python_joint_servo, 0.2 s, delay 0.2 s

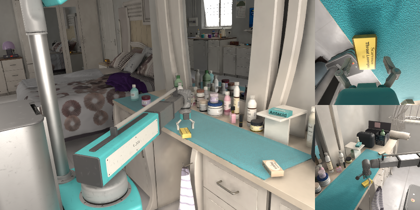R joints -35 151 129 0 -90 -31, 674 436 39, 0 0 -100, 91 -41 0, 70. Torso joints 504. Camera -170 -754 625, 47 83 -29, 86 -51 -6
arm.servo_j([-0.610, 0.151, 0.129, 0.000, -1.569, -0.543])
arm.gripper.move(0.070)
torso.move(0.504)

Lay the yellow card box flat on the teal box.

torso.move(0.470)
